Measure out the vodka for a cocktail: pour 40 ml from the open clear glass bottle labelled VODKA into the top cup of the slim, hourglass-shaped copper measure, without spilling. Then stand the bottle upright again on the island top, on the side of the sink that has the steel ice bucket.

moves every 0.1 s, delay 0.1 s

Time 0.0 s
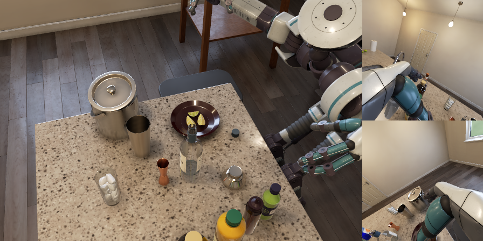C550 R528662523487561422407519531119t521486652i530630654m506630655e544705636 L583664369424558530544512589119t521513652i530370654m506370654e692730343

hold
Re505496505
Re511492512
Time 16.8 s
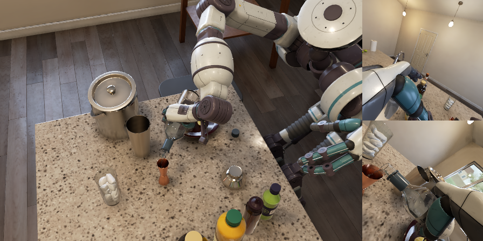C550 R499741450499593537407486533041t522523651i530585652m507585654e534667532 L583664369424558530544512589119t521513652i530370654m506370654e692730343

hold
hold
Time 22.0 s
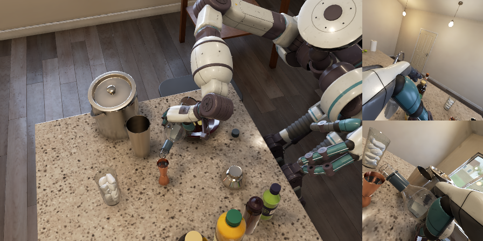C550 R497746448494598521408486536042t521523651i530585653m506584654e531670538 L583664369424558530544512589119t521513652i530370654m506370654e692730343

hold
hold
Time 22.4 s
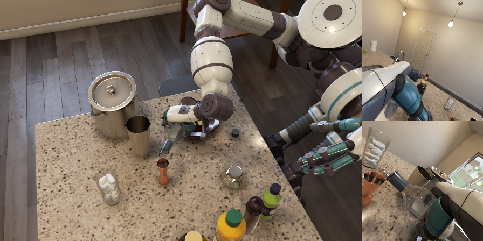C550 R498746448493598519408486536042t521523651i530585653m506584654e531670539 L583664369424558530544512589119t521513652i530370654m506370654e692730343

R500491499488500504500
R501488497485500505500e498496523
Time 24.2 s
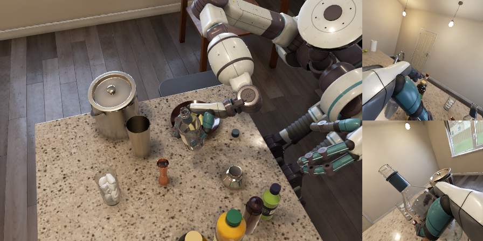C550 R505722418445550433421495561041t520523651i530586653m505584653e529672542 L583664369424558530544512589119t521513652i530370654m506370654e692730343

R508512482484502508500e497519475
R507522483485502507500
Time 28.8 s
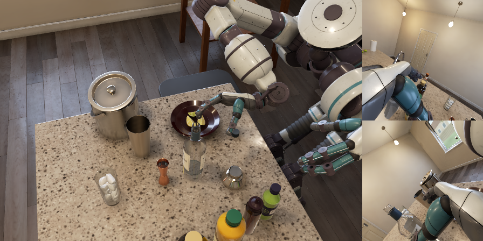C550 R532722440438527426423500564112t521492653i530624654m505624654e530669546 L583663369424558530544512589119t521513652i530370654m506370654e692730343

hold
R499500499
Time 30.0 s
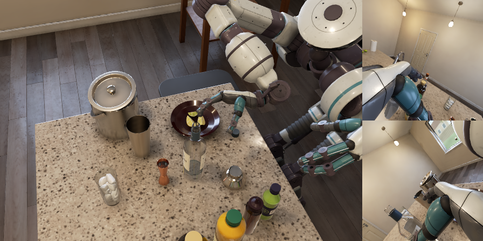C550 R532722440438527426423500564112t521492653i530624654m505624654e530669546 L583664369424558530544512589119t521513652i530370654m506370654e692730343

hold
hold
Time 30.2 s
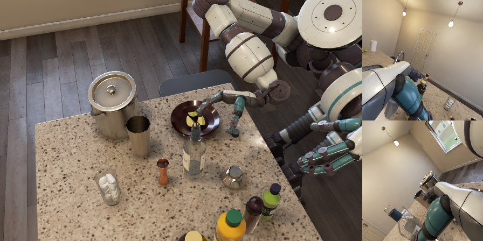C550 R532722440438527426423500564112t521492653i530624654m505624654e530669546 L583664369424558530544512589119t521513652i530370654m506370654e692730343

hold
hold
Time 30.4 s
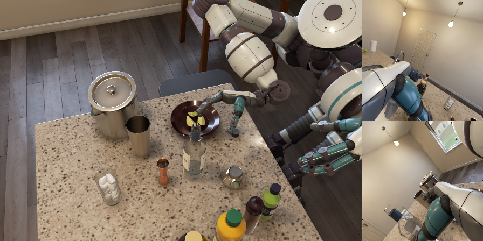C550 R532722440438527426423500564112t521492653i530624654m505624654e530669546 L583664369424558530544512589119t521513652i530370654m506370654e692730343

done
